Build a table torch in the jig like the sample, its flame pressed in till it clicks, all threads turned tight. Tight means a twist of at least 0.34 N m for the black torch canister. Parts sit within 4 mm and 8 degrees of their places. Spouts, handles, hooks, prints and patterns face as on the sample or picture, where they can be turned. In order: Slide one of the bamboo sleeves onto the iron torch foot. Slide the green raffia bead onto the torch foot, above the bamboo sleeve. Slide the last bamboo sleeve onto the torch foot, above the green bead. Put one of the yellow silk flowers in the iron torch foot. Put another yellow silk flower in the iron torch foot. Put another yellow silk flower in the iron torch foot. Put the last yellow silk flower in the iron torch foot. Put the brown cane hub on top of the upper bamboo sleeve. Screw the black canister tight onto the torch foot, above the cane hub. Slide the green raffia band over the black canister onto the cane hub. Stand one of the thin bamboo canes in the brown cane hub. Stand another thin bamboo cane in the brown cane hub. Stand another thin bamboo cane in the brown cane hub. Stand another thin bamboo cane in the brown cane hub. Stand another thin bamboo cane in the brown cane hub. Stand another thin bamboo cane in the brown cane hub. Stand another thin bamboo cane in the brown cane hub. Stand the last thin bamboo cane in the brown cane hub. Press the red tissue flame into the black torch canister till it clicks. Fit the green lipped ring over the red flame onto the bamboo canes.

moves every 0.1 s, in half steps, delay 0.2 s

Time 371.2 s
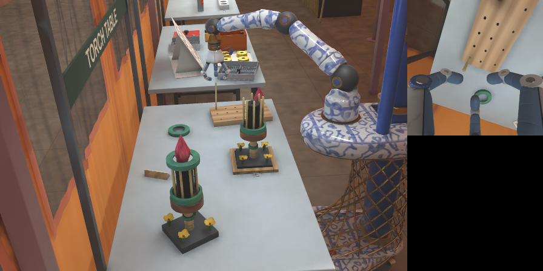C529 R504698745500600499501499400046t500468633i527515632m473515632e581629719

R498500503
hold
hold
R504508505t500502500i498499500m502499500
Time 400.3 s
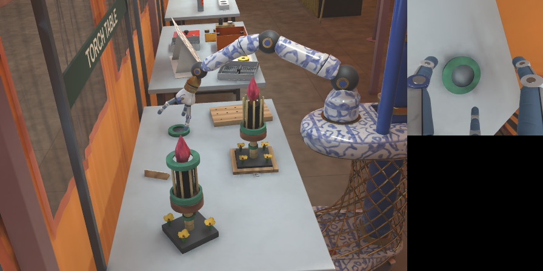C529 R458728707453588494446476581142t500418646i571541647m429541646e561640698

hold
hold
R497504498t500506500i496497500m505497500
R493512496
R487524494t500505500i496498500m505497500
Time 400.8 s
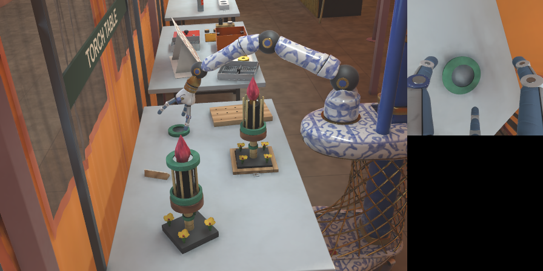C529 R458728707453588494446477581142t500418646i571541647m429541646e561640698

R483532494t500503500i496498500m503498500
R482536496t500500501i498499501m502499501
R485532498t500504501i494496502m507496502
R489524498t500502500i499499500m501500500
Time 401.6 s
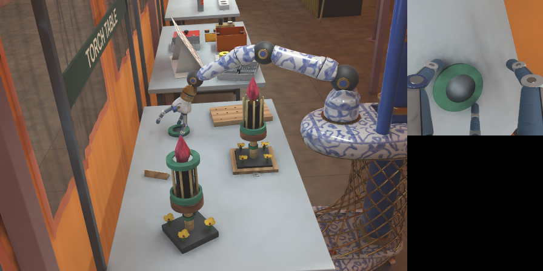C529 R453738705454588494446477581127t500427647i562536648m439535647e556651696

R499500502
hold
hold
Rt500503500m504498500
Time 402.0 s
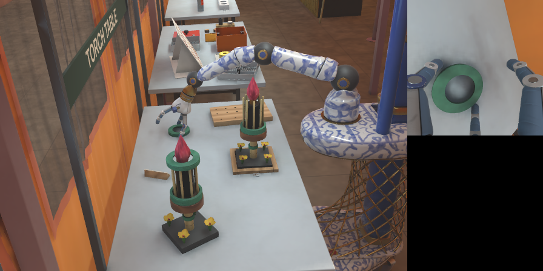C529 R452738705453588494446477581129t500427647i563536647m438536647e556652696

Rm507496502
Rm507496502
Rt500503500m506496501
hold
Rt500503500m503498500
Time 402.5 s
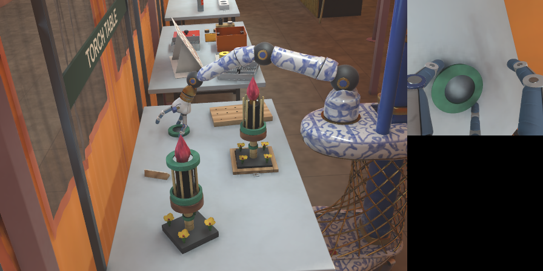C529 R452738705453588494446477581124t500429647i563536647m443533648e556652696

Rt500503500m503498500
Rt500503500
Rt500504500
hold
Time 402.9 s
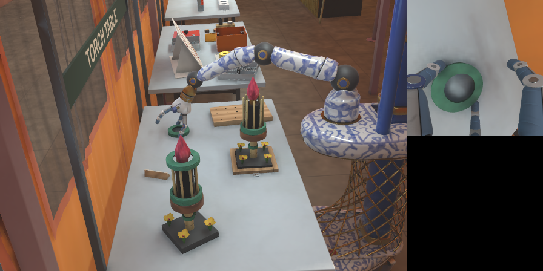C529 R452738705453588494446477581119t500432647i563536647m446532648e556652696

Rt500506501
Rt500507501
hold
hold
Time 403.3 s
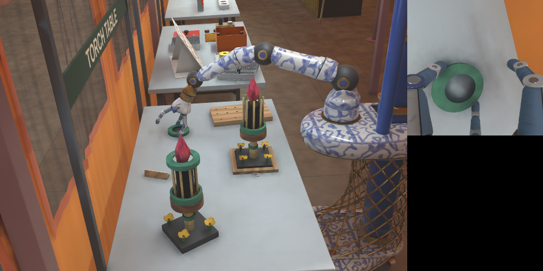C529 R452738705453588494446477581118t500434647i563536647m446533648e556652696

R500498500
R500492500
R500486500
R503474499
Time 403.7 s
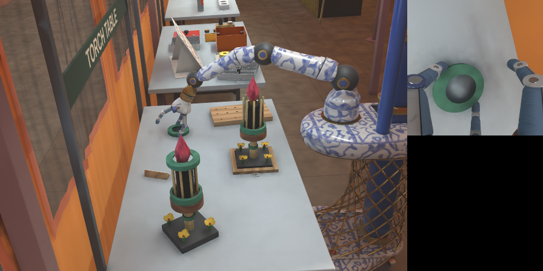C529 R452738705453588494446477581118t500436647i563536647m445534648e556652696

R503462499
R502452501
R500450500
R500458500
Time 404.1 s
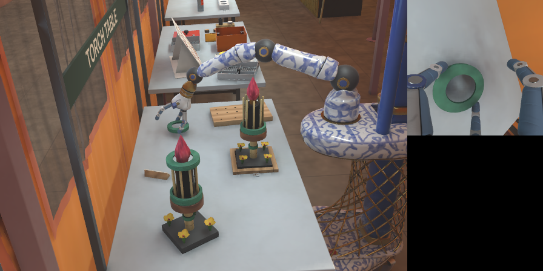C529 R453732705453588494446477581118t500436647i563536647m445534648e557648696

R500472500
R500488500
hold
hold
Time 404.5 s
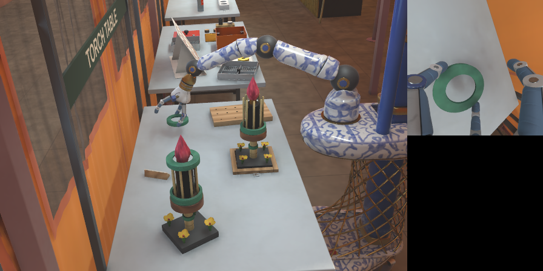C529 R452725705453588494446477581118t500436647i563536647m445534648e558644695

R505492496500502500500
R512484491500504500500
R524470480501508498500
R535458470499510497500
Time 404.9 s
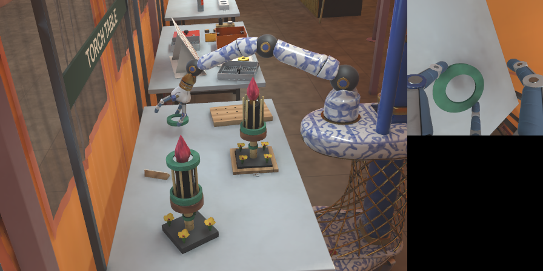C529 R453724704453588495446477581118t500436647i563536647m445534648e559643695

R546442460499512497500e536420476
R555432454499514497500
R559426450499516497500
R559426450499518497500
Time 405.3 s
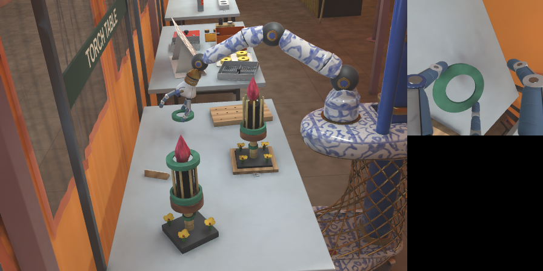C529 R461714698454589498453477585118t500436647i563536647m445534648e564630691

R559426450500518496500
R561426448500518496500
R561424448499518497500
R559424450499518497500
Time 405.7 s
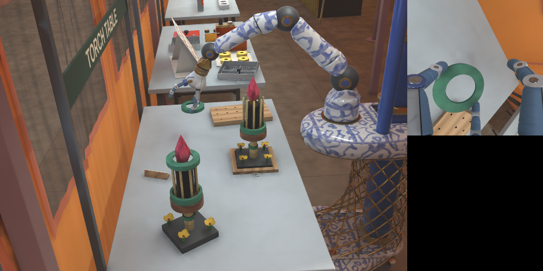C529 R474699688455589504463478590118t500436647i563536647m445534648e575613681

R559426450499518497500
R559426450499518497500
R559424450501516498500
R559424450501518498500
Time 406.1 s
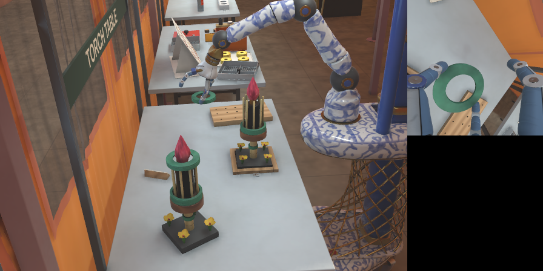C529 R486683678457590509475478594118t500436647i563536647m445534648e589601672

R561424448501518498500
R559424450500518500500
R559426450500518500500
R559424450500518500500
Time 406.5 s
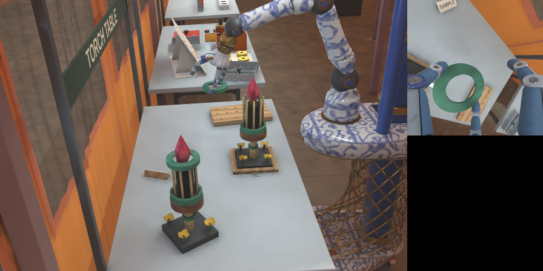C529 R499668667458590515487478597118t500436647i563536647m445534648e603594666

R558424449501518498500
R559424450501518498500
R559428447500518500500
R561432448502518501500
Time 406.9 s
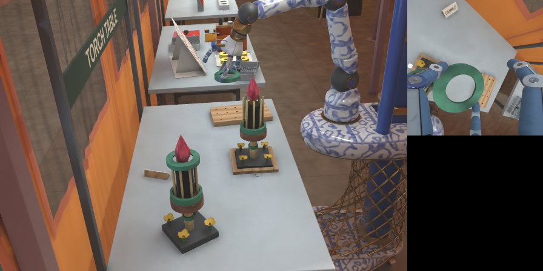C529 R512652657460590520499477597118t500436647i563536647m445534648e615591665

R561448448502518501500
R558468449502518501500
R554494451499516502500
R548510457499514502500
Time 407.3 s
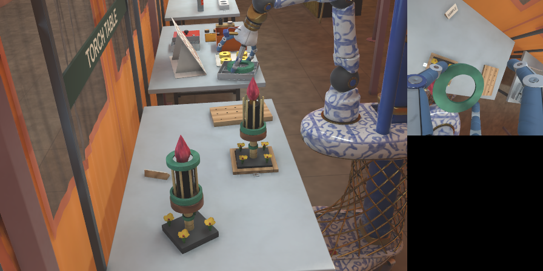C529 R525640647462589526512477597118t500436647i563536647m445534648e622590665

R535514470502510501500
R522510480501506498500
R510504492500504500500
R504502498
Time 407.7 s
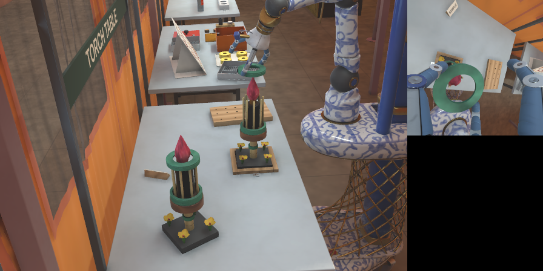C529 R534642639463588530520476595118t500436647i563536647m445534648e626589665

hold
hold
R501508498
R505520496
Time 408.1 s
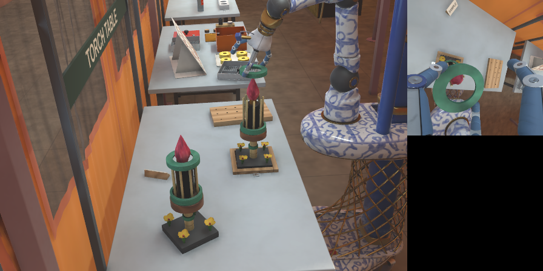C529 R535642639464588530522476595118t500436647i563536647m445534648e626589665

R503538495
R501556498
R498568499498498499500
R500572500
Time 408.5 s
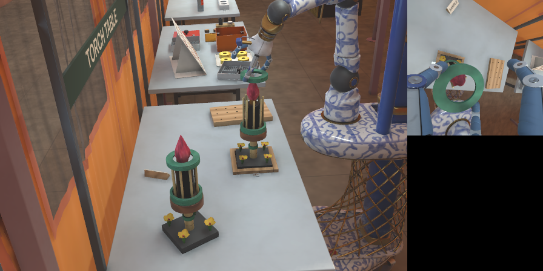C529 R535648638464588530522476595118t500436647i563536647m445534648e626589665

R500564500
R500554500
R500538500
R501526498
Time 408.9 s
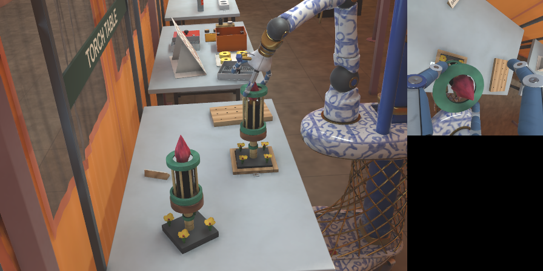C529 R535662638464588530521477595118t500436647i563536647m445534648e625589664

R501518498
R500516500
hold
hold
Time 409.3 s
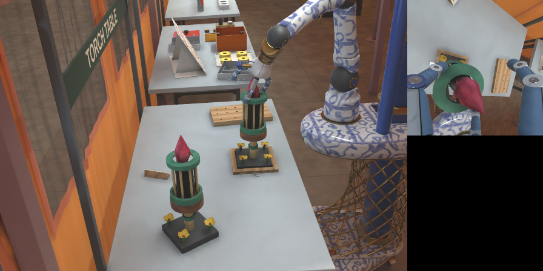C529 R535668638464588530521477595118t500436647i563536647m445534648e623589663

hold
Rt500501500m502498500
R500498500t500499500m500500501
Ri501501500m499500500
R500496500t500499500i502501500m499501500
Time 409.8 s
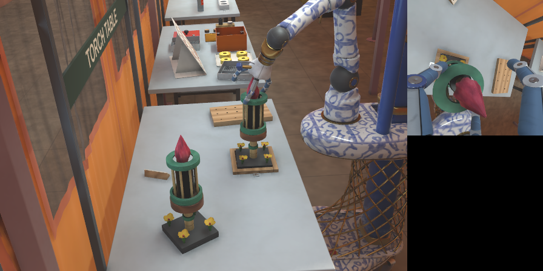C529 R535668638464588530521477595118t500436647i563536647m445534647e623589663

Rt500498500i503501500m498501500
Rt500497500i503502500m497501500
R500498500t500490500i505503500m492504500
R500496500i503502500m492503499
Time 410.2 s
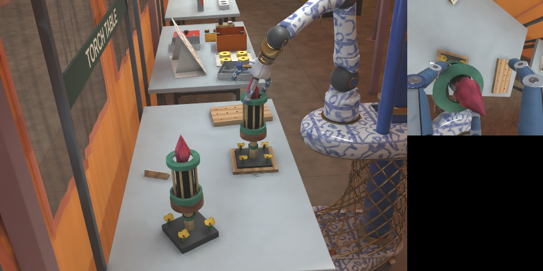C529 R535668638464588530521477595122t500434647i565537647m443535648e623589663

R500490500t500493500i501500500m494502499
R500480500i498499500m497501499
R500464500i497499500
R500448500
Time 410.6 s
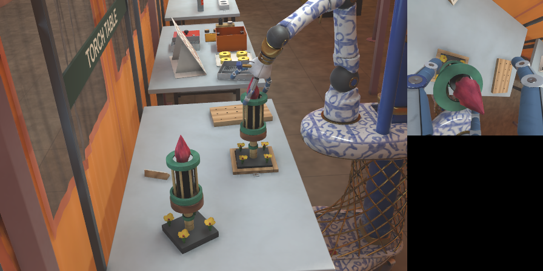C529 R535667638464588530521477595138t500424647i569540647m435538647e623589663

R502430501m499500500
R501416503
R501408503
R502410501
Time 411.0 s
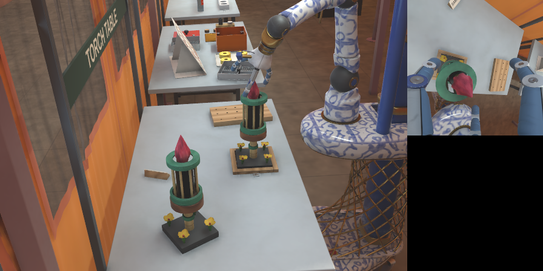C529 R535657638464589529521477595138t500423647i566539647m434539647e625589665

R500422500502502501500
R500438500
R499458502
R499474502
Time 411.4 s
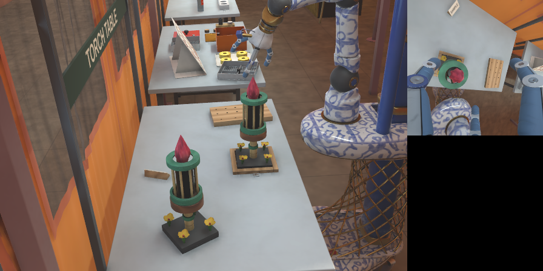C529 R535638638464588529521477595138t500423647i566539647m433539647e626589665

R500488500
hold
R500500500
hold
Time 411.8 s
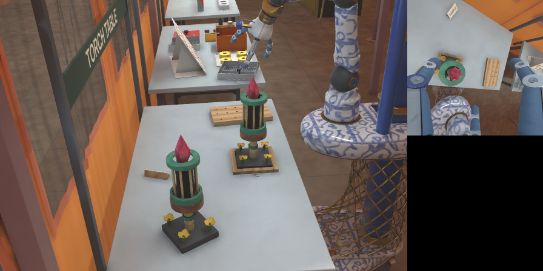C529 R535632638464588530521477595138t500423647i566539647m433539647e625589664

R499500502499500497500t500502500i498499500m502499500
R501506498496500495500t500505500i496497500m504497500
R502512497492500490500
R505522496487500483500t500501500i500499500m500499500
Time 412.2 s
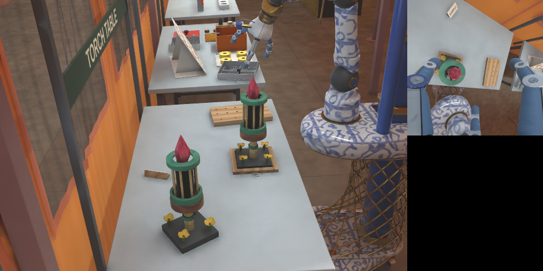C529 R535632638465589530521477595135t500424647i565538647m435538647e625589664

R508528495482500477500t500502500i495497501m505497501
R509532494476500474500t500499500i499500500m501500500
R510534495475500472500t500501500i497499500m503499500
R509534494476500474500t500506501i492496501m508495501
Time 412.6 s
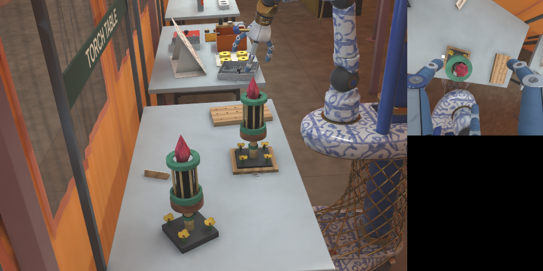C529 R537637637477595520519484597126t500428647i561535647m438535647e623589664

R509532494478500475500t500502500i499499500m502499500
R509526494482500479500t500499499i503502499m497502499
R505516496488500485500
R501506498
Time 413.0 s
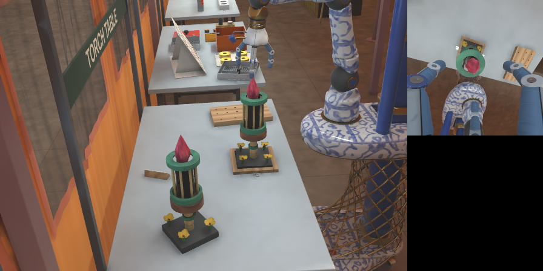C529 R539644635495600504517497598118t500431648i557533648m443533648e618590664

R500502500
Ri501500500
hold
R500502500
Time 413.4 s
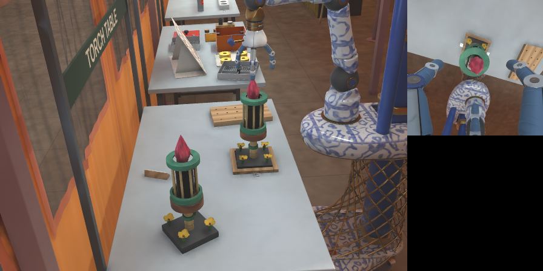C529 R540646634500600500517500599126t500429646i561536647m438536646e616591664

R500508500
R500516500
R500532500
R500546500
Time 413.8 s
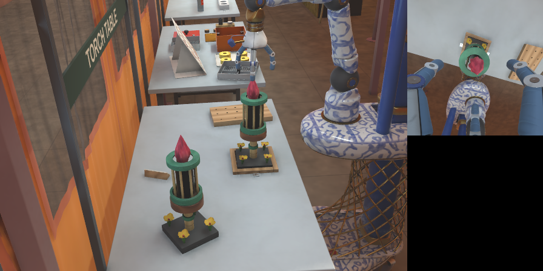C529 R540647634500600500517500599127t500428646i562536647m438536646e616591664

R499552502
R499554502498498499500
R500556500
R500556500500500500500
